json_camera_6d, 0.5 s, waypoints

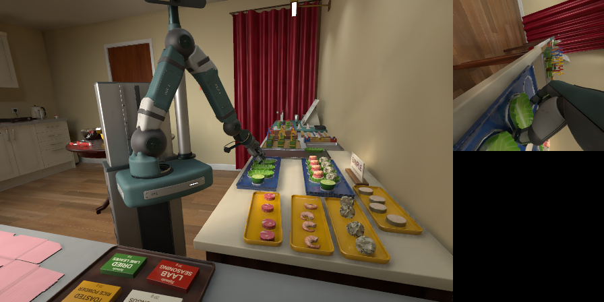R 172 48 1025, 60 80 -1, 31 -23 92, 33, tips 16 14 125, 15 81 126, 6 44 70. Base. Camera 314, -4 -97 -23
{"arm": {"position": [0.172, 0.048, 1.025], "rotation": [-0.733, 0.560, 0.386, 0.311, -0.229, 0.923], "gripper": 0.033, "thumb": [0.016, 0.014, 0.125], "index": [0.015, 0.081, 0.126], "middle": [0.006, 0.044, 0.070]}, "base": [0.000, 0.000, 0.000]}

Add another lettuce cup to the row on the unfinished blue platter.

{"arm": {"position": [0.173, 0.047, 1.025], "rotation": [-0.735, 0.559, 0.385, 0.310, -0.229, 0.923], "gripper": 0.032, "thumb": [0.016, 0.013, 0.125], "index": [0.015, 0.080, 0.126], "middle": [0.006, 0.044, 0.070]}, "base": [0.000, 0.000, 0.000]}
